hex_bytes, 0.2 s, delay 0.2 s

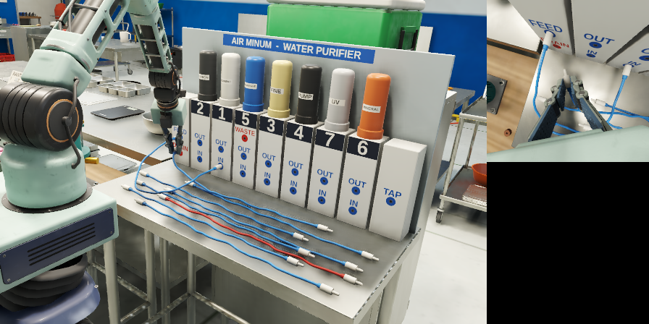R -203 459 1297, 4 90 43, 100 0 -10, 13. Base. Camera 563, 2 36 93, 100 -5 0

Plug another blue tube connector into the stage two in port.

82D86680274F7FA9B6FFF800800800
